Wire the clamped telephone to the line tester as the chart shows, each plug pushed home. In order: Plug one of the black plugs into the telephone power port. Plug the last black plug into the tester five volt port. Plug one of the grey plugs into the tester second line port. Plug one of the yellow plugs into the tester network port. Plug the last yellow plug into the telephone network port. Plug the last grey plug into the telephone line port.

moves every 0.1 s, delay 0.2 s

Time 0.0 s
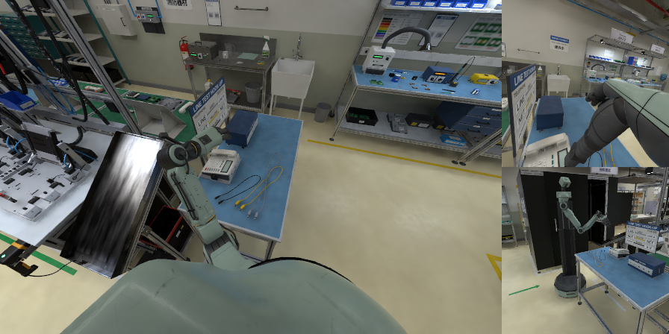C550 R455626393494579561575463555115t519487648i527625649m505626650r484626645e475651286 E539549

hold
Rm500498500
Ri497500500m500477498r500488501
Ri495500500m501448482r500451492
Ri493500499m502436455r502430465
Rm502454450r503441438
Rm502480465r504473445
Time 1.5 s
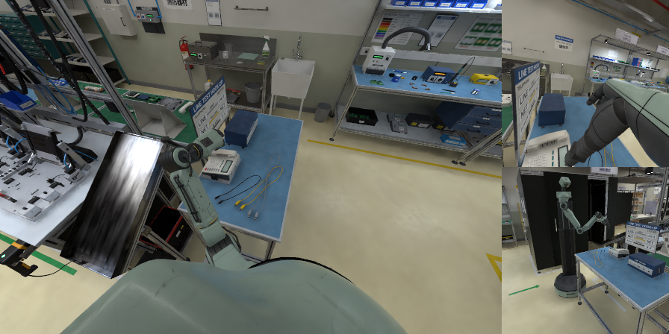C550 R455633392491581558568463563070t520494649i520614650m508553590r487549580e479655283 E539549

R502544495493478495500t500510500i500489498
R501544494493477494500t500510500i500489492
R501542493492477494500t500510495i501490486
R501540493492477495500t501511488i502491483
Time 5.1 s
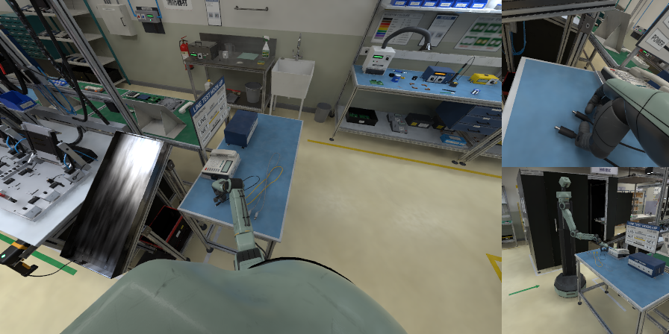C550 R451721377489599492441500581009t522536629i524577630m508552589r487549580e499661277 E539549

hold
hold
hold
hold
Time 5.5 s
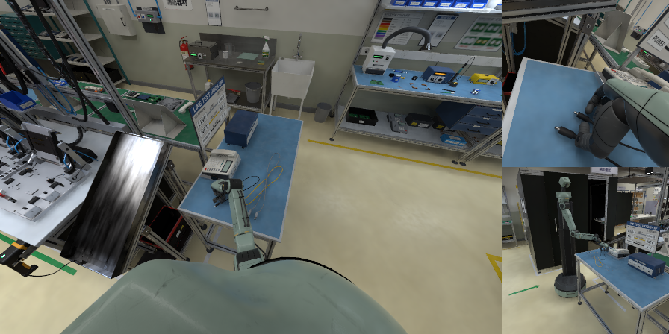C550 R451721377488599492441500581010t522536628i524577630m508552589r487549580e498661276 E539549

hold
Rt500503500i500497500
Rt500505500i500495500
Ri500495500
Ri500495500
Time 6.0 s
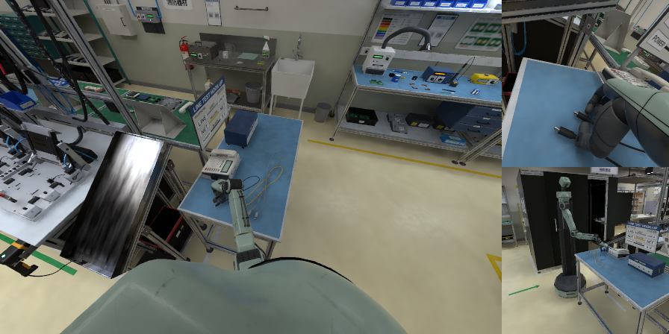C550 R451721377488599492441500581008t522537628i524575631m508552589r487549580e499661276 E539549

Ri501495500
Rt500501500i501495500
Rt500503500i501495500
Rt500503499i500497498
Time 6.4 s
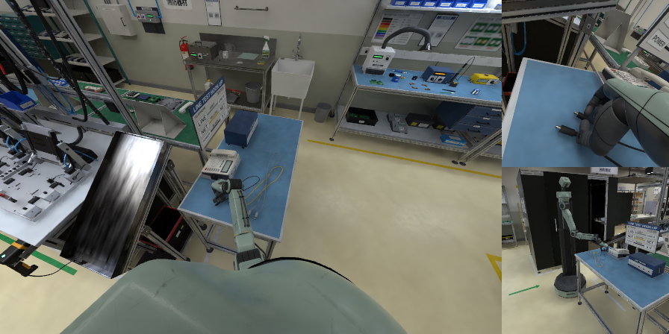C550 R451721377488599492441500581001t522541629i524569631m508552589r487549580e499661276 E539549

Rt501512494i502489493m500500497r500500497
Rt503520489i504481488m500500496r500500496
Rt503522488i504480488
Rm500500496r500500497
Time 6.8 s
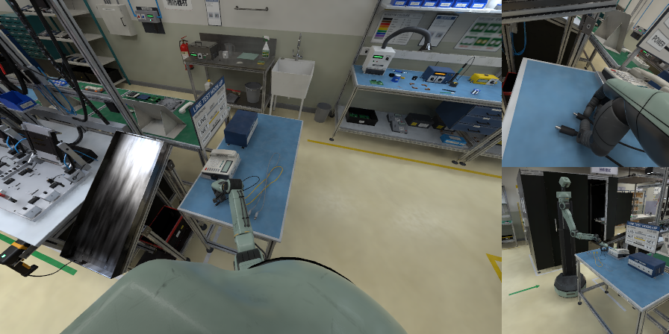C550 R451721377488599492441500581000t522542628i525566630m508552588r487549578e499661276 E539549

Ri504480487m500500496r500500497
Rt503521488i504479486m500500496r500500497
Rt503522488m500500496r500500497
R500494500m500500496r500501497
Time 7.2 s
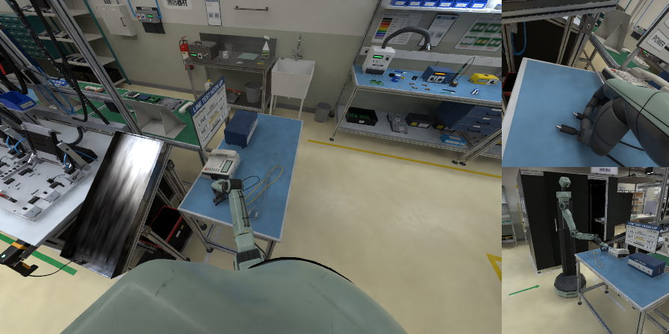C550 R451721377488599492441500581000t522543628i525566631m508553582r487549574e499661276 E539549

R501484500
R507473499500503499500m500501497r500501497
R516463498500507499500
R526459497500511499500
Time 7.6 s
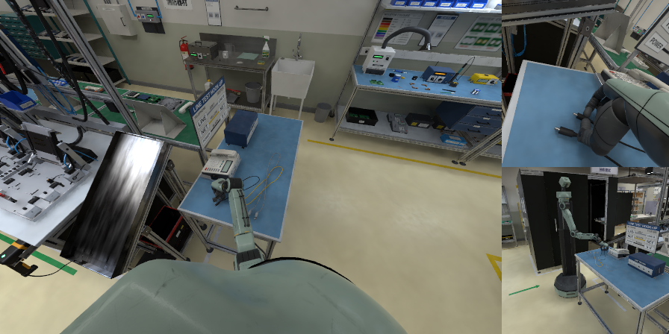C550 R451716377489599492441500581000t522544628i525566631m508553578r487550570e499662275 E539549

R535458498501515499500m500501499r500502499
R541461501501518499500
R545463505502521499500
R546469511503523499500
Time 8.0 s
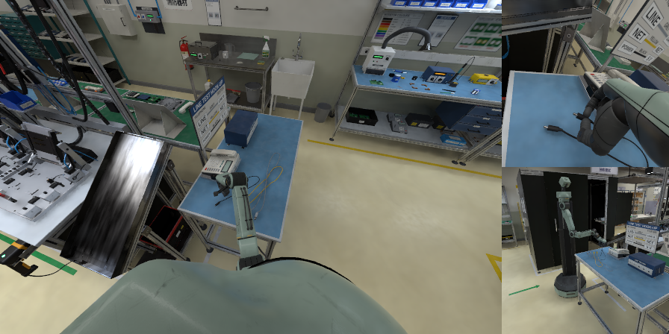C550 R464698376489599496458498591000t522544628i525566631m508554576r487551568e502664271 E539549

R547477519504524499500
R548486526505524499500
R546496532506522499500
R543506536507520500500
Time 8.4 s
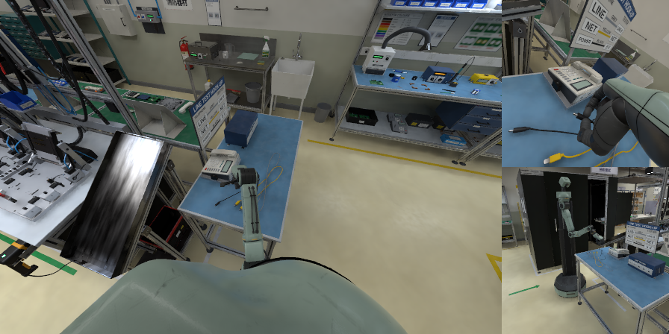C550 R484686383489599506492493599000t522544628i525566631m508554576r487552568e505664271 E539549

R540514538508518500500
R537520539508515500500
R534525539508513500500
R531527539507512500500
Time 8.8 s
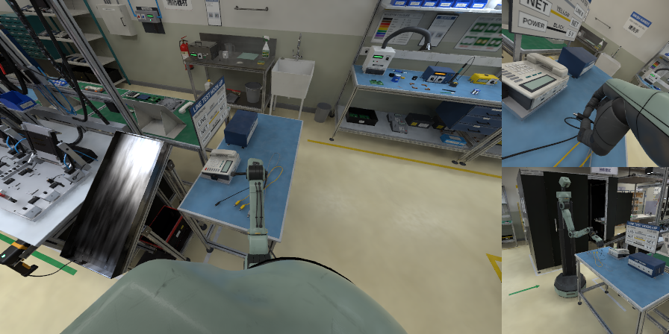C550 R503690399492598518520484597000t522544628i525566631m508554576r487552568e507662277 E539549

R528529538507510500500
R523528535506508500500
R515524530505506500500
R505516522504504500500
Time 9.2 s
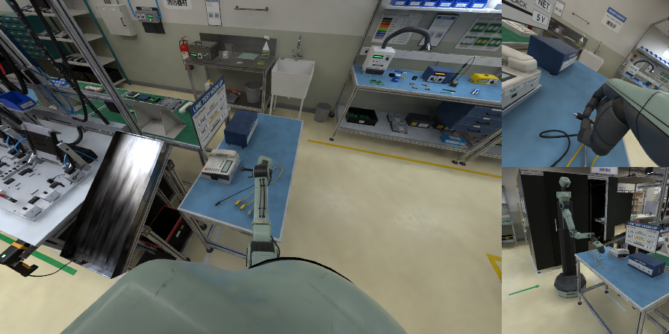C550 R516702416494596527536476590000t522544628i525566631m508554576r487552568e509657287 E539549

R496508513
R492502506
hold
hold
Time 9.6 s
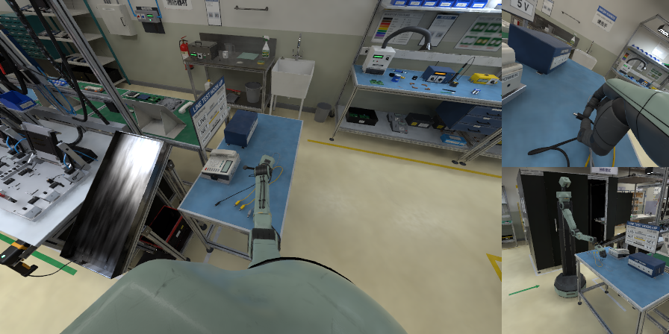C550 R517708425495595531540473588000t522544628i525566631m508554576r487552568e509653293 E539549

hold
hold
R487501506
R473502511500499500500
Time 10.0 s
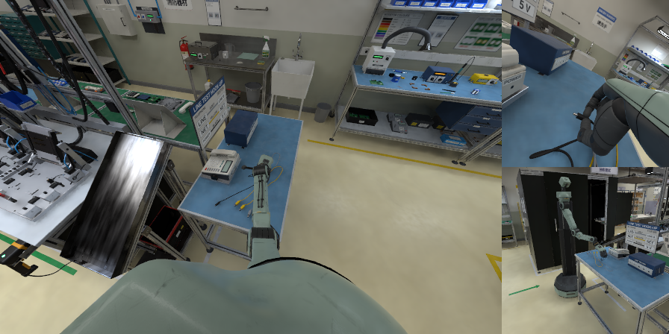C550 R516708425495595532540473588000t522544628i525566631m508554576r487552568e509653293 E539549

R468501513
R469501512500499499500
R469501511
R469501511500499500500
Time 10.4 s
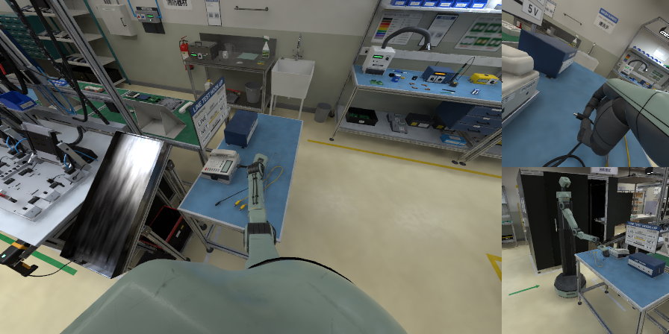C550 R506708429495595532539473588000t521544628i525566631m508554576r487552568e504650299 E539549

R469501512500498500500
R470501512
R478501508
R487499504
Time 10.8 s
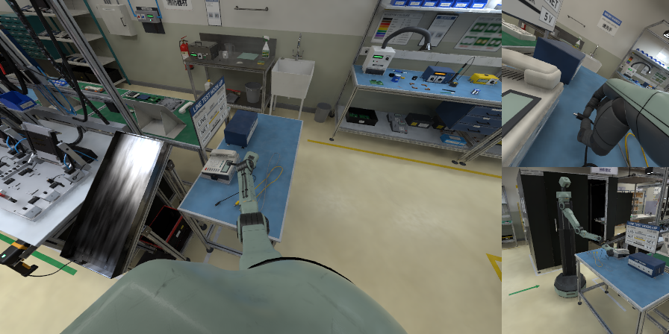C550 R492709435495595531537472589000t521544628i525566631m508554576r487552568e498643306 E539549

R493499501
R496499501
R497500501
R496500502
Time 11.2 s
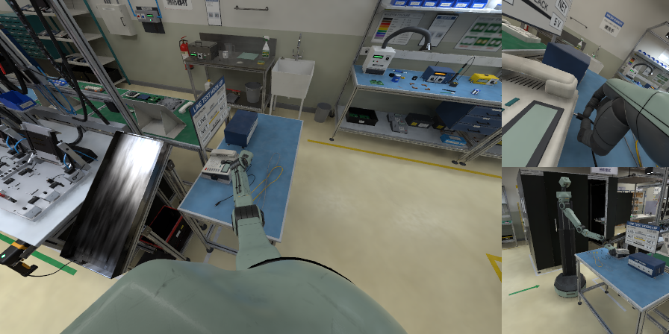C550 R486709436495595531537472589000t521544628i525566631m508554576r487552568e496641308 E539549

R496501501
R496500501
R497499501
hold
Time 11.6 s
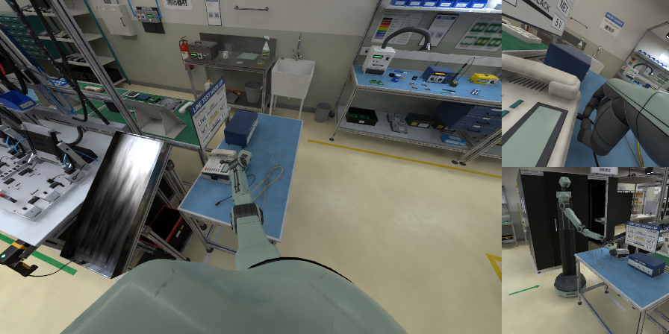C550 R485709437495595531537472589000t521544628i525566631m508554576r487552568e495640309 E539549

hold
R496500501499503498500
R494499501499505497500
R494499501500504498500
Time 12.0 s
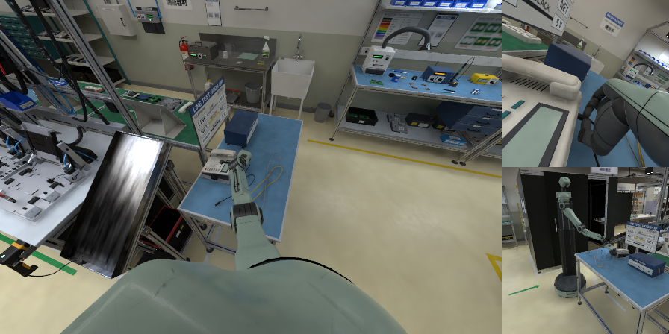C550 R484710437496595531537473589000t521544628i525566631m508554576r487552568e494639310 E539549

R494500501
R493499502500500499500
R492499503
hold
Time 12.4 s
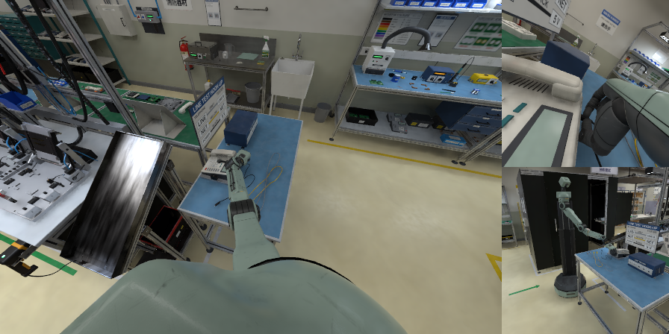C550 R483709437499595531541472587000t519544628i525567631m508554576r487552568e492637312 E539549

Rt508521488r499500499
R492499501
hold
R493499501500500500500
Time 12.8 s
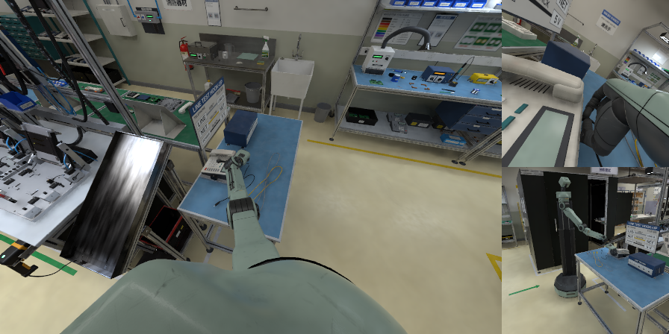C550 R483709438500595531541472587000t518544628i525566631m508554576r486552567e491637312 E539549

R496499500499505498500
R499499499498509497500
R499500499499507498500
R497500501
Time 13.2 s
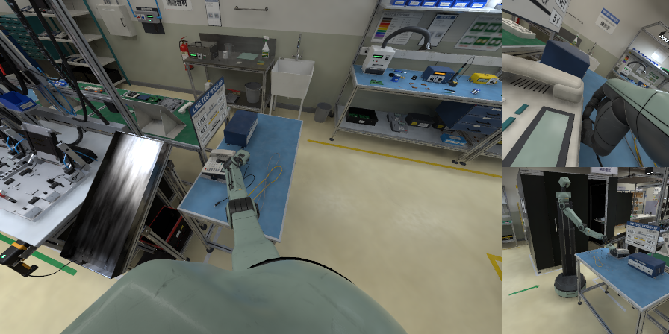C550 R483709437503595530545472585000t519544628i525566631m508554576r486552567e489634314 E539549

R495499502
R493499502
R491499503
R491499503
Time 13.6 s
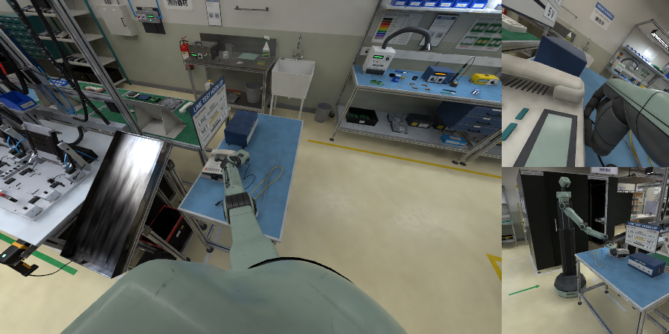C550 R483709437505596529548472583000t519544628i525566631m508554576r486552567e488632316 E539549

R493500502
hold
hold
R496499502
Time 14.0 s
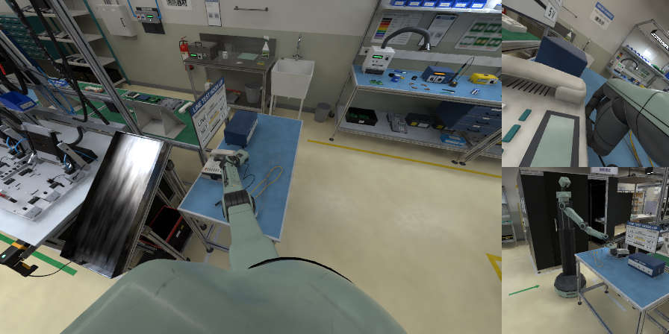C550 R482709438505596529548472583000t519544628i525566631m508554576r486552567e487631317 E539549

R498499501
R500499500t509521488
R501500500
R501500500
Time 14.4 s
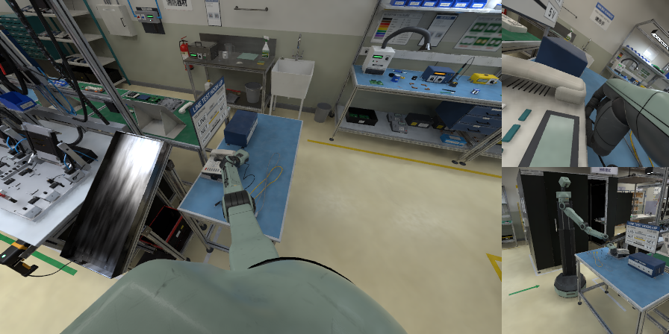C550 R482709437505596529548472583000t519544628i525566631m508554576r486552567e488633315 E539549

hold
hold
R501500500t505511495i502488493
Rt500501500i500499500
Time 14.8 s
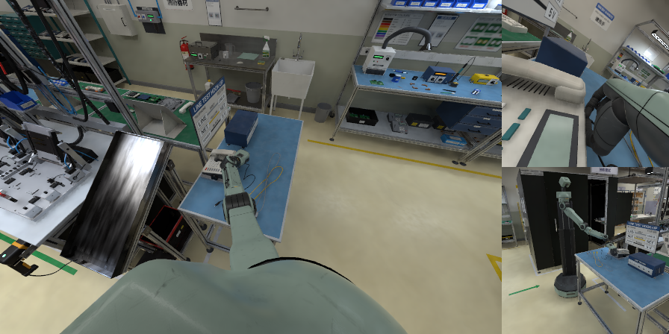C550 R483709437505596529548472583000t520544628i525566631m508554576r486552567e489633315 E539549

Rt500499500i499500500
R499500500i499501500
Rt500499499i500501499
Ri500501499
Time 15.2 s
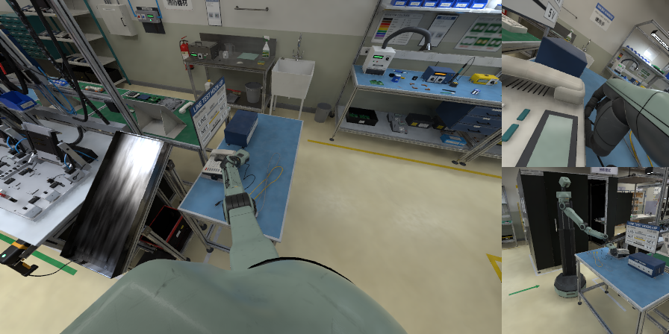C550 R483709437505596529548472583000t520542629i525567632m508554576r486552567e489633315 E539549

Rt500495500i499505500m500500501r500500501
Rt502491502i499511500m500499506r500498505
Rt502492501i498509500m500500507r500499506
Rt502497500i499504499m500500507r501499506
Rt501502499m500500506r501499506
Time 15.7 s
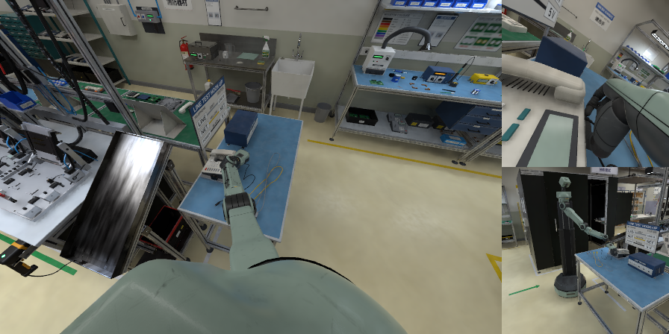C550 R483709437505596529548472583010t520535629i524576631m508554579r486550570e489633315 E539549

Rm500499506r500499506
Ri500499500m500499505r500499505
Rm500500502
Rm500500501r500499501
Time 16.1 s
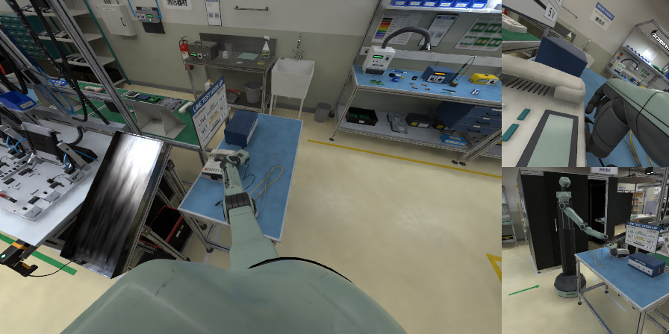C550 R483709437505596529548472583010t522536628i523577630m508553588r486549578e489633315 E539549

E492500
E469501
E437501
E404502
